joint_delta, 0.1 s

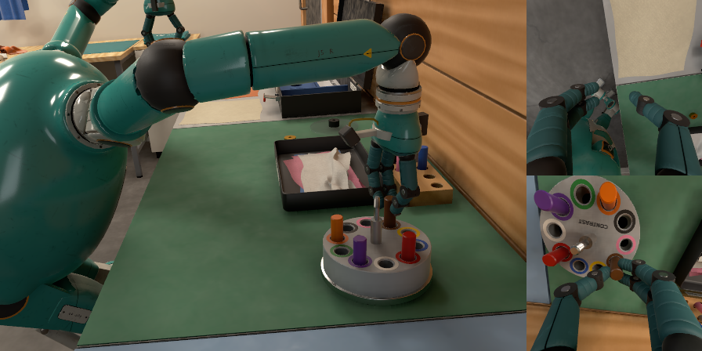R joints 96 125 -73 72 115 -92 -98, 347 -687 93, 1 3 -100, 32 95 3, 8, tips 0 -13 145, 12 13 146, -12 11 146. L joints 145 85 -70 108 -58 113 17, 426 245 232, 1 0 -100, 71 -71 0, 42, tips 0 30 146, 12 -29 147, -12 -29 146. Torso joints 296. Base. Camera -164 -1115 433, 51 76 -40, 81 -58 -7

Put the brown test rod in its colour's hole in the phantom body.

R499500495503502506499492t500508497i500493497m500494498 L500500500500500500500501t500500500i500500500 B500500500
